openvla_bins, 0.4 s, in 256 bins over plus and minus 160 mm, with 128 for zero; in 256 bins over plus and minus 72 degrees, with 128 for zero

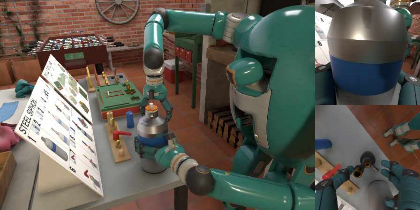R -6 53 841, 3 90 44, 95 11 -29, 63, tips 0 -41 146, 12 39 147, -12 39 146. L -24 109 716, -56 -34 76, 83 -28 49, 74, tips 0 46 145, 12 -45 146, -12 -45 146. Base. Camera 501, -4 -90 -43

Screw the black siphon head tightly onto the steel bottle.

130 159 143 128 129 128 109 128 132 128 128 125 128 128 125 128 128 128 128 128 128 128 118 128 128 128 128 128 128 128 128 128 128 128 128
